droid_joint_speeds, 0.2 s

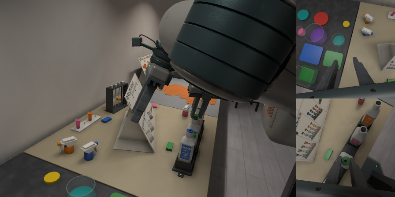R joints 111 5 -105 130 -79 87 8, 383 -42 196, 14 -32 -94, -92 -38 0, 25. L joints 119 54 -104 129 -91 89 -85, 534 292 299, 31 13 -94, 38 -92 0, 45. Torso joints 748. Base. Camera 323 799 563, 31 -88 -36, -93 -36 9

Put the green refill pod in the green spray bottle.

[-0.01, 0.00, -0.01, 0.00, -0.01, 0.00, 0.01, 0.83, 0.00, 0.00, 0.00, 0.00, 0.00, 0.00, 0.00, 0.64, 0.000, 0.000, 0.000, 0.00]
